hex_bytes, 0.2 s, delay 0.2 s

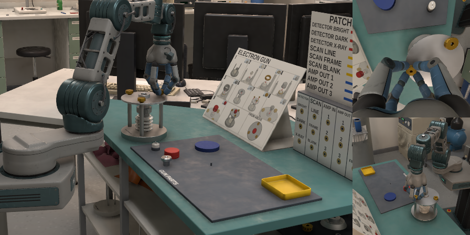R -44 466 1869, 0 100 0, -89 0 45, 20, tips 0 -19 156, 19 0 156, 0 20 157, -20 0 156. Base. Camera 625, 0 29 96, 100 -2 0

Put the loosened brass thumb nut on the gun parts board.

8017FE7EA8017F335DF71800800800800800800800800800800800800800800800
